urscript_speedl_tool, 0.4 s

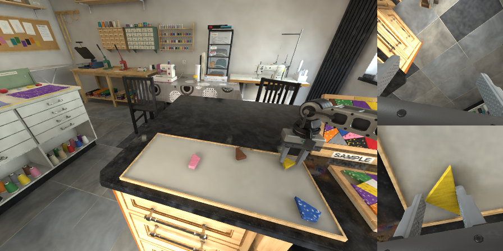R 384 384 390, 0 100 0, -96 0 28, 44. L -312 -20 -30, 0 100 0, -92 0 -39, 110. Base. Head -23 31. Camera 413, 0 51 86, 100 0 0

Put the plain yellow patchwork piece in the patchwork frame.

speedl(in_tool([0.000, 0.000, -0.058, 0.00, 0.00, 0.00]), a=5) # right
rq_move(166) # right
speedl(in_tool([0.000, 0.000, 0.000, 0.00, 0.00, 0.00]), a=5) # left
rq_move(0) # left
set_base([0.000, 0.000, 0.000])
set_head([0.00, 0.00])
